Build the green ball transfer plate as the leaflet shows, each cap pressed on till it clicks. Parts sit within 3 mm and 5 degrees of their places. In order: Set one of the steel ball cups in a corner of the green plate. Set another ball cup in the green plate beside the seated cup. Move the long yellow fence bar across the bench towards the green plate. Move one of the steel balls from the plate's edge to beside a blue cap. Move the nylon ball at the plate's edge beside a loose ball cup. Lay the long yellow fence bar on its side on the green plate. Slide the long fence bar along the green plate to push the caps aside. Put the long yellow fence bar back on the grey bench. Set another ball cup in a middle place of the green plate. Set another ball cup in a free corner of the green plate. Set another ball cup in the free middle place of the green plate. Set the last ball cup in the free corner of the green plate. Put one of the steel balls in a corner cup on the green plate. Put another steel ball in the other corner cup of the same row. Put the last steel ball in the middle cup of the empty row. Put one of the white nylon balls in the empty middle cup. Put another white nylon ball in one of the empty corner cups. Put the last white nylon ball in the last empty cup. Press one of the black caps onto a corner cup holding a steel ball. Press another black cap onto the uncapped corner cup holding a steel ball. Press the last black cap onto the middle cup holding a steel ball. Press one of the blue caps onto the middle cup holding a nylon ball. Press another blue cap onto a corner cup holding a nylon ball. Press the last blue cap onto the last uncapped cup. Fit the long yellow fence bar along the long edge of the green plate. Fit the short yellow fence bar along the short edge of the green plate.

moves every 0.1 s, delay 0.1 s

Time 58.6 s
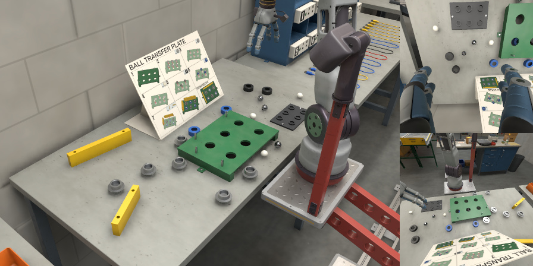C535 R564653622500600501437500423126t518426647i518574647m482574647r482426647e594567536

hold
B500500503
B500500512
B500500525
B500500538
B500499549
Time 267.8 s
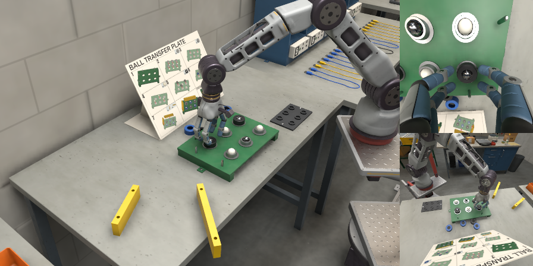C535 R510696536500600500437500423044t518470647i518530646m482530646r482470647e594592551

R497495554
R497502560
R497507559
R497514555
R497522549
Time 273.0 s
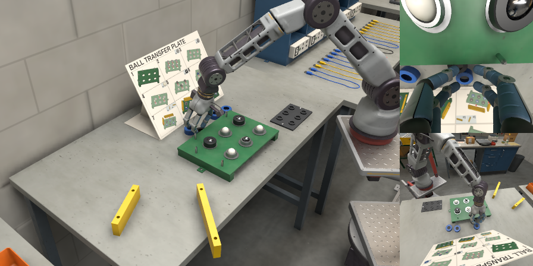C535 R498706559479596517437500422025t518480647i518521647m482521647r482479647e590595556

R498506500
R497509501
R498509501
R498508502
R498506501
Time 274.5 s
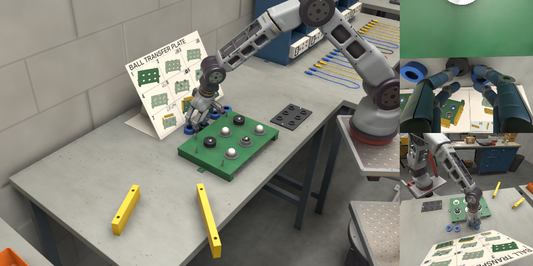C535 R499710572479596517437500422025t518480647i518521647m482521647r482479647e589596562

R502500511
hold
hold
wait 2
R502493499499501499500t500498500i500501500m500501500r500499500
R505487499498501497500t500495500i500505500m500504500r500495500
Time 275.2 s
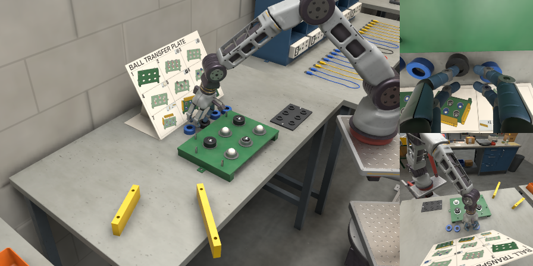C535 R500710575479596517437500422025t518480647i518521647m482521647r482479647e590595564

R507487501495503494500t500492500i500508500m500508500r500492500
R507493504492504490500t500490500i500510500m500511500r500489500
R508495505490505488500t500491500i500509500m500510500r500490500
R508497504489505489500
R506504503492503492500
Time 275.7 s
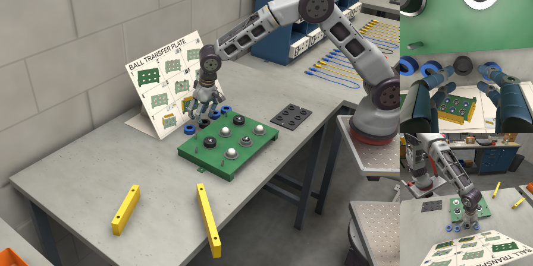C535 R504705576493600506432500426048t518468647i518531647m482532647r482468647e589596568

R504510502495502495500
R502509500i500501500
hold
R500500500
hold
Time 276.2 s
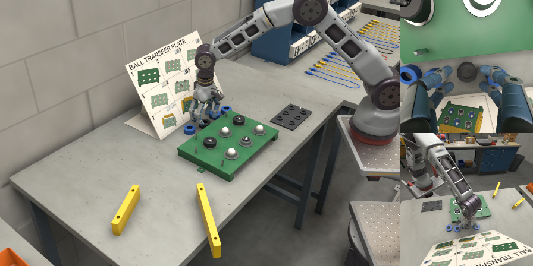C535 R506708576500600500430500428051t518466647i518534647m482534647r482466647e587598569

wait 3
R500505499t500504500i500496500m500496500r500504500
R500510498t500505500i500495500m500495500r500506500
R500513498t500505500i500495500m500495500
R500512499t500503499i500495499m500496499r500505499
R500509500t500512497i500484496m500484496r500516496
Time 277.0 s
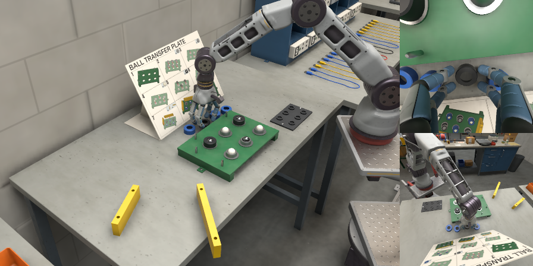C535 R506713576500600500430500428041t518471647i518529647m482529647r482471647e586600569

Rt500503499i500496499m500496499r500504499
Rt500499501i500502501m500501501r500498501
Rt500495502i500506502m500506502r500494502
Rt500502500i500497500m500497500r500504500
Rt500514496i500480494m500480494r500520494
